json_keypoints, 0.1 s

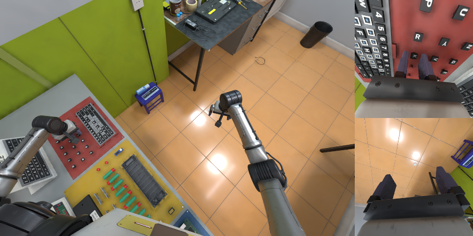R 564 -139 58, 0 0 -100, 0 100 0, 94. L 253 611 34, 1 0 -100, -86 51 -1, 26. Camera 214 15 772, 35 9 -93, 26 -97 0
{"right": {"points": [564.4, -139.1, 178.4, 564.4, -196.1, 58.3, 564.4, -82.1, 58.4]}, "left": {"points": [252.1, 611.4, 154.1, 233.2, 623.0, 33.9, 272.6, 599.4, 34.2]}}

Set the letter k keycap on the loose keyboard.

{"right": {"points": [565.0, -139.4, 178.4, 565.1, -196.4, 58.4, 565.0, -82.4, 58.4]}, "left": {"points": [252.3, 611.4, 152.0, 233.1, 623.2, 32.0, 272.6, 599.6, 32.1]}}
